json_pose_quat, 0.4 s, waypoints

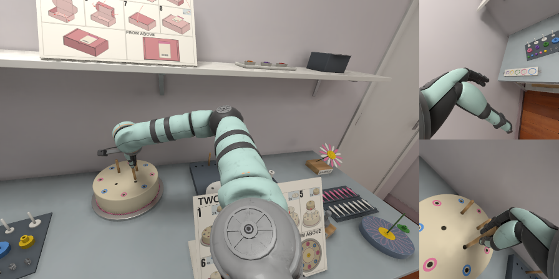R 542 -477 183, 4 0 -100, 65 -76 3, 0, tips 13 32 105, 20 47 106, 5 42 105. L 408 365 507, 0 0 -100, -100 0 0, 81, tips 13 10 103, 18 -89 104, 3 -90 105. Base. Head -66 27. Camera 77 -84 616, 32 -81 -48, -91 -41 8
{"right": {"position": [0.542, -0.477, 0.183], "rotation": [0.009, 0.937, 0.348, 0.020], "gripper": 0.000, "thumb": [0.013, 0.032, 0.105], "index": [0.020, 0.047, 0.106], "middle": [0.005, 0.042, 0.105]}, "left": {"position": [0.408, 0.365, 0.507], "rotation": [0.002, -0.707, 0.707, 0.000], "gripper": 0.081, "thumb": [0.013, 0.010, 0.103], "index": [0.018, -0.089, 0.104], "middle": [0.003, -0.090, 0.105]}, "base": [0.000, 0.000, 0.000], "head": [-1.149, 0.468]}

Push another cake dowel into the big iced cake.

{"right": {"position": [0.540, -0.478, 0.169], "rotation": [0.011, 0.937, 0.347, 0.024], "thumb": [0.015, 0.037, 0.103], "index": [0.019, 0.041, 0.104], "middle": [0.005, 0.041, 0.105]}, "left": {"position": [0.408, 0.364, 0.507], "rotation": [0.000, -0.707, 0.707, 0.000]}, "base": [0.000, 0.000, 0.001], "head": [-1.148, 0.468]}
